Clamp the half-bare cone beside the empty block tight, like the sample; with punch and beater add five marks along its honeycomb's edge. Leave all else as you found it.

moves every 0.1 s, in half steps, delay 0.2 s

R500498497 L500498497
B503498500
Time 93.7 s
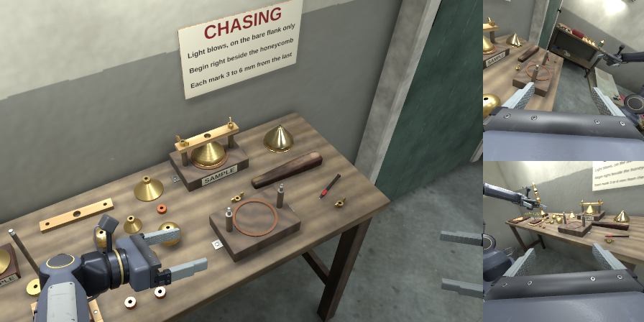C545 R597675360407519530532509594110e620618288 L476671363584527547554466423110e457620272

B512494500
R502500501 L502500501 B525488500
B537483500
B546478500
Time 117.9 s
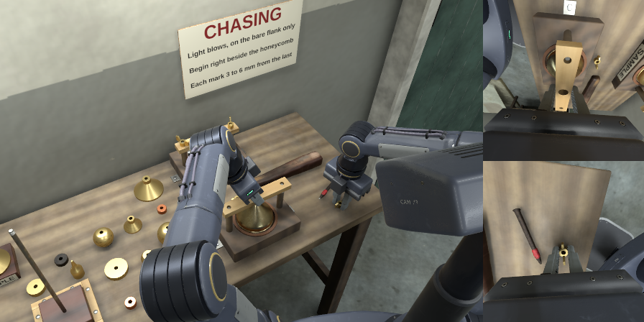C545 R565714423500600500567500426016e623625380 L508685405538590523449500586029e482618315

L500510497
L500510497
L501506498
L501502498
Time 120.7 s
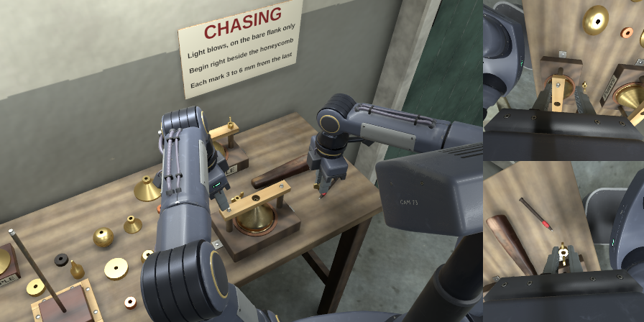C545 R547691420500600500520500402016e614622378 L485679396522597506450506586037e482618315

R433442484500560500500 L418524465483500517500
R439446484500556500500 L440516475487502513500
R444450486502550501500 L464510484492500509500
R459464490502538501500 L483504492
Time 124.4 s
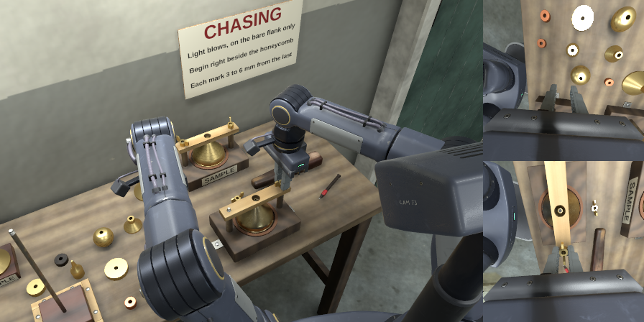C545 R523684415499600500457500590016e586621367 L462686387506599491449511585025e481618318

hold
R501498498500500500500
hold
hold
hold
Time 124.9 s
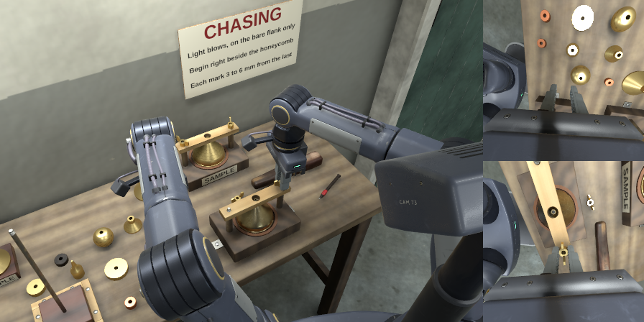C545 R523684415500600500465500594016e585621367 L462685387506599491449511585025e481618318

R503498497500500500530
hold
hold
hold
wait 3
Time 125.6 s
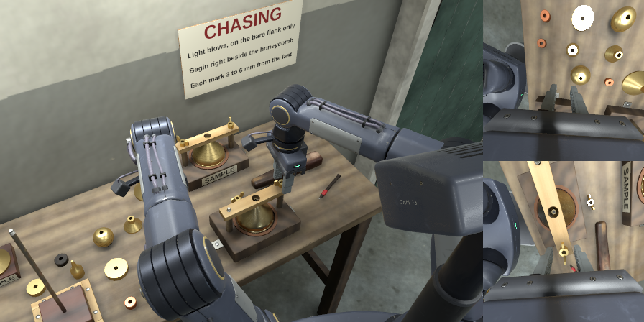C545 R523684414500600500465500594046e585621367 L462686387506599491449511585025e481618318

R511496496502492501500
R521494494502482501500
R527494496500478500500
R527498501500478500500
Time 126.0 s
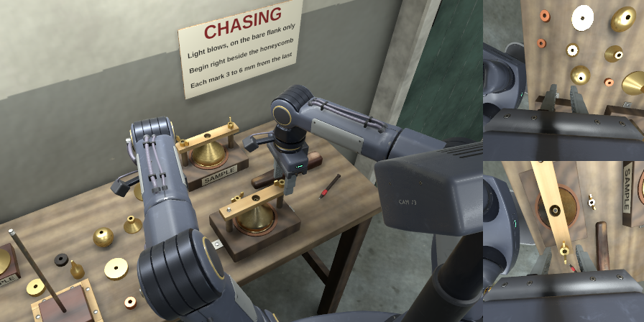C545 R525684414499600500461500592046e586620366 L462686387506599491449511585025e481618318

R531500497500478500500
R534498486500478500500
R529498474500478500500
R519498467500478500500
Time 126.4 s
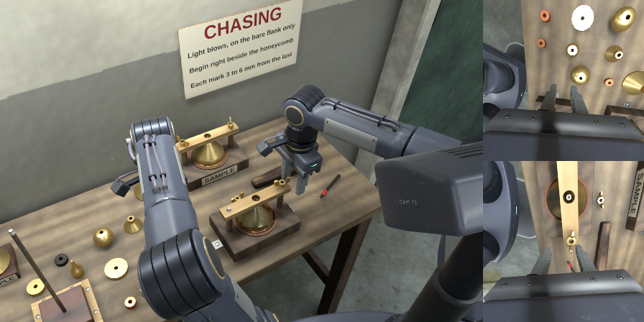C545 R531683414500600500446500584046e592619366 L462686387506599491449511585025e481618318

R502500466500478500500
R488500470500476500500
R478498477500476500500
R474498479500478500500
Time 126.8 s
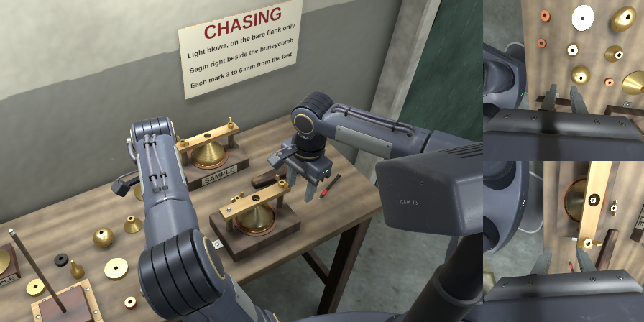C545 R533683407499600500433499574046e597617363 L462685387506599491449511585025e481618318

R471500492500478500500
R471500510500478500500
R476500527500478500500
R484500536502478501500
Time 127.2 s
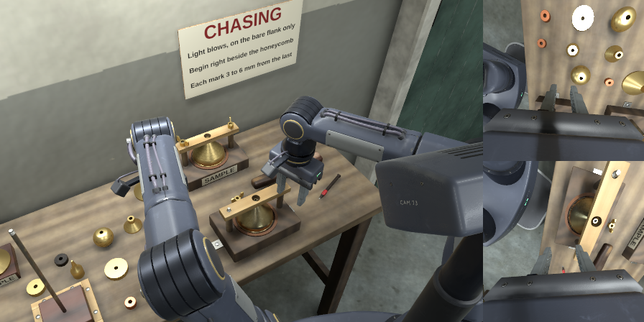C545 R527684405500600500421500562045e594617363 L462685387506599491449511585025e481618318

R499500540502478501500
R514498540500476500500
R525498536500478500500
R529500534502480501500
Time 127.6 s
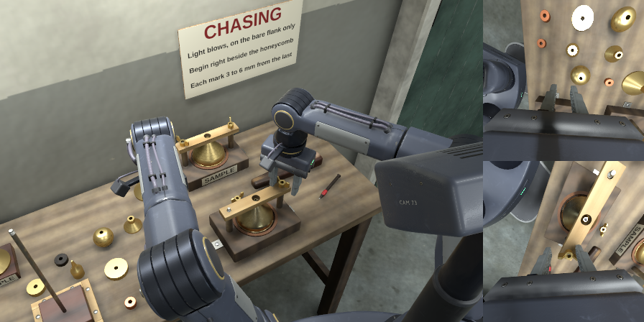C545 R525684412500600500412500547046e590620368 L462686387506599491449511585025e481618318

R535500520502478501500
R540500504500478500500
R536498488500480500500
R529498474500478500500
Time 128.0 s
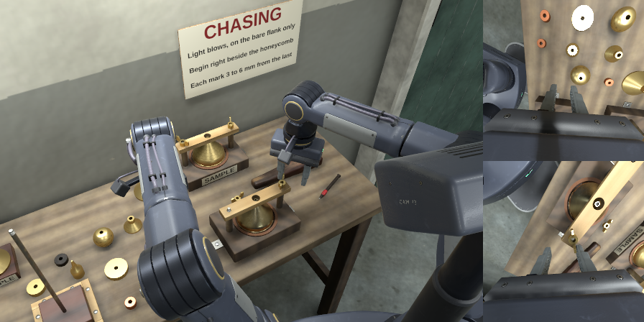C545 R531684418499600500405499532047e593620371 L462686387506599491449511585025e481618318

R515498469500478500500
R502500468500478500500
R492500468500476500500 L501498498
R485498467500476500500
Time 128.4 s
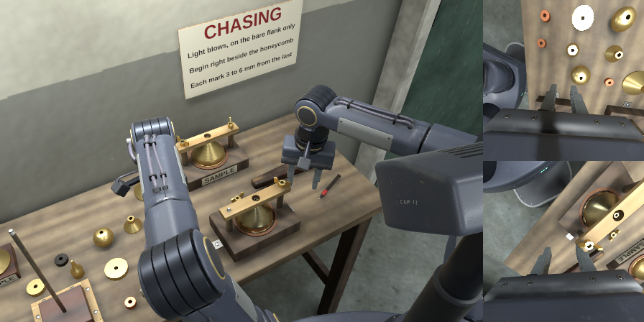C545 R535684414499600500401499516046e599618369 L462685387506599491449511585025e481618318

R475498480500478500500
R465500495500478500500
R466500514500478500500
R471500526500478500500
